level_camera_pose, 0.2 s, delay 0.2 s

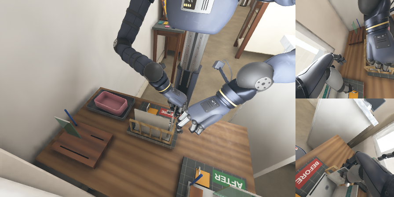R 126 491 382, 1 100 -9, 97 -3 -24, 0, tips 16 37 124, 21 52 126, 4 52 124, -13 50 122, -28 49 109. L 149 398 244, 0 100 0, 97 0 25, 75, tips 15 -2 124, 24 -92 125, 7 -91 126, -10 -41 66, -21 -39 59. Base. Camera 1487, 0 73 68, 100 1 0
R531623346501600491597497476000t500500500i500500500m500500500r500500500l500500500 L537599311500600500597500525075t500500500i500500500m500500500r500500500l500500500 B500500500

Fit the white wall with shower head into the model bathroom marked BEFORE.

R532623347502600492597496476000t499515494i499490497m500499499r501497499l501500500 Ll500500499
